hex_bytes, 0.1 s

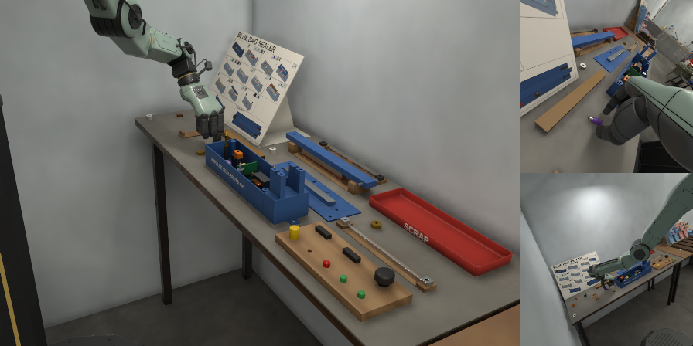R -136 634 1559, 2 100 9, 62 5 -78, 15, tips 19 32 149, 20 80 150, 8 52 90, -13 49 79. Base. Camera 671, 1 43 90, 100 -2 0

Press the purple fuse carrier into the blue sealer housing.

8058037E3800800800DEA800800800800800800800800800800800800800800800
